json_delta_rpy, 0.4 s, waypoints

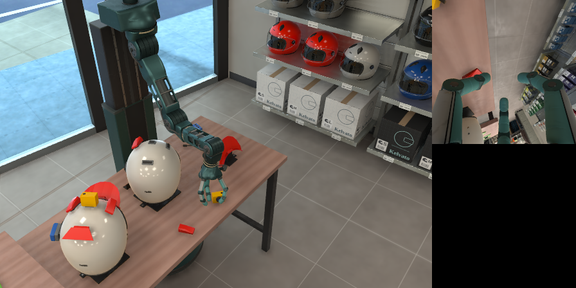R 577 -106 152, 40 -34 -85, 79 -35 50, 57, tips 0 -37 153, 32 18 152, -32 19 152. Base. Camera 1457 -953 1424, -55 55 -62, 71 70 -1

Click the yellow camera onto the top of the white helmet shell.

{"arm": {"position": {"x": -28.2, "y": 56.4, "z": -30.7}, "rotation": {"roll": 13.6, "pitch": 8.6, "yaw": -18.2}, "thumb": {"thumb_x": 0.0, "thumb_y": 0.5, "thumb_z": -0.1}, "index": {"index_x": 0.0, "index_y": 0.1, "index_z": -0.1}, "middle": {"middle_x": 0.0, "middle_y": 0.3, "middle_z": -0.1}}, "base": {"forward": -0.1, "left": 0.0, "turn_left": 0.0}}
